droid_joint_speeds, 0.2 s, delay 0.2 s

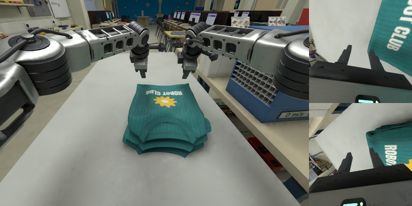R joints 103 7 -108 39 -88 59 125, 721 -108 945, 59 1 -81, -81 0 -59, 50. L joints 102 2 -105 35 88 -62 -53, 720 84 945, 59 1 -81, -81 -1 -59, 49. Torso joints 289. Base. Head 3 35. Camera 127 4 1178, 81 4 -58, 5 -100 0

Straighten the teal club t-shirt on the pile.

[0.01, 0.01, 0.00, 0.02, 0.00, 0.00, 0.01, 0.55, 0.01, 0.01, 0.00, 0.02, 0.00, 0.00, 0.01, 0.55, 0.000, 0.000, 0.000, 0.00, 0.00, 0.00]
